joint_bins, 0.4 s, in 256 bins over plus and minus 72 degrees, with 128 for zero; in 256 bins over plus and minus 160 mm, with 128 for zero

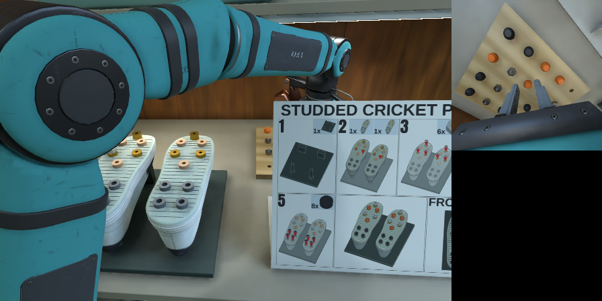R joints 54 16 90 2 72 -91, 508 -609 66, 5 -1 -100, -59 80 -3, 31. Base. Camera -83 -265 478, 82 -15 -55, -21 -98 -5

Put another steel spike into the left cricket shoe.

129 133 122 125 132 121 73 128 128 128
